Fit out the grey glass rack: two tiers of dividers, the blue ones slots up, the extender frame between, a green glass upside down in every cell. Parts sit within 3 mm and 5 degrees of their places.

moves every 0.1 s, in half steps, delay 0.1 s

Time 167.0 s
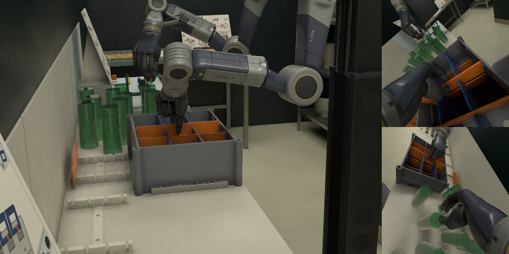C515 R462567654500600500474500403015t515532624i523562625m506562625r490540566l478539559e531553679 L484588572498599510518510402000t515460624i524447625m506446625r490457556l478458551e559557552

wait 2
Lt501487495i498506498m500506497
Lt500496499i499502499m500502499
Lt500501500i500499500m500499500
Lt500502500i501498500m500498500
Lt500503500i500497500m500497500
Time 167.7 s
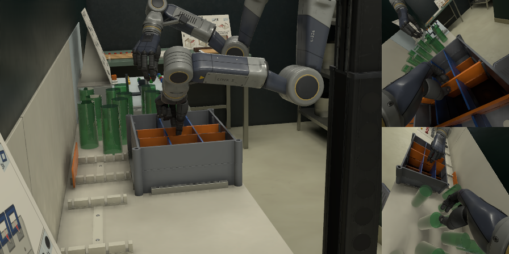C515 R462567654500600500474500403015t515532624i523562625m506562625r490540566l478539559e531553679 L484590572497599510518510402001t515461624i524445625m506445625r490457556l478458551e559557553

Lt500504500i500496500m500496500
Lt500505500i500495500m500495500r500500503l500501501
Li500496500m500496500r500501503l501502505
Lr500502507l501501504
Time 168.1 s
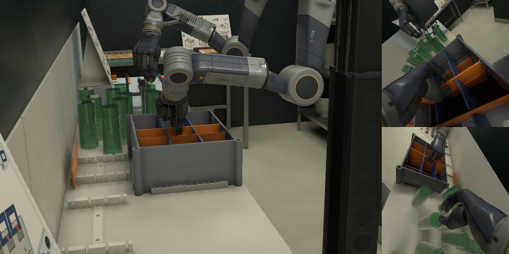C515 R462567654500600500474500403015t515532624i523562625m506562625r490540566l478539559e531553679 L484590572497599510518510402010t515466624i524441625m506441625r490458556l478459551e559557553

Lr500501503l500501503
Lr500500502l500500502
Lr500500502
Ll501500502
Lr500500502
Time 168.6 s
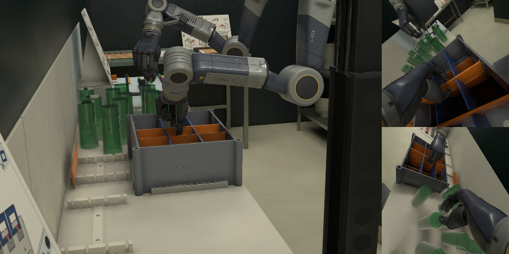C515 R462567654500600500474500403015t515532624i523562625m506562625r490540566l478539559e531553679 L484590572497599510518510402014t515468624i524439625m506438625r490459563l478460557e559557553

L502496500r500500502l500500502
L502480500r500500502l500500502
L502458500
L502436500
L502422500
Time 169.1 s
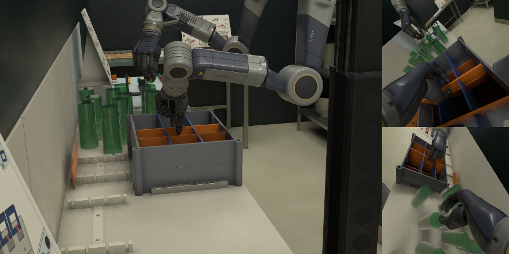C515 R462567654500600500474500403015t515532624i523562625m506562625r490540566l478539559e531553679 L484585572497599510518510402014t515468624i524439625m506438625r490459565l478461559e558557552

L502418500r500501501
L502424500
L502444500
L502468500
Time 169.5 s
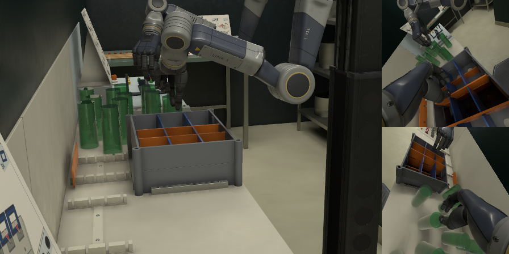C515 R462567654500600500474500403015t515532624i523562625m506562625r490540566l478539559e531553679 L484569572497599510518510402015t515468624i524439625m506438625r490460566l478461560e553555550

L502496500
L502514500
L504514499
hold
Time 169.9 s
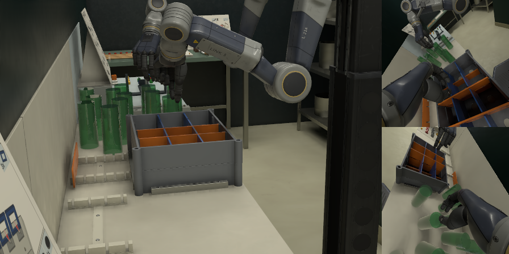C515 R462567654500600500474500403015t515532624i523562625m506562625r490540566l478539559e531553679 L484566572497599510518510402015t515468624i524439625m506438625r490460566l478461560e552555550

hold
hold
Lt500502501i500497501
Lt500511502i499487503m499507494
Lt500526502i498472502m499518476
